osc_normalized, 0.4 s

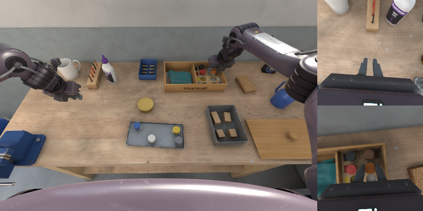R 730 -304 59, 38 0 -93, 0 -100 0, 31. L 509 361 105, 33 -1 -94, -1 -100 0, 16. Base. Head 0 56. Camera 128 1 609, 55 0 -83, 0 -100 0

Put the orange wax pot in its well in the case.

[-0.001, -0.001, -0.055, 0.000, 0.000, 0.000, 0.53, 0.000, 0.000, 0.000, 0.000, 0.000, 0.000, 0.71, 0.000, 0.000, 0.000, 0.000, 0.000]
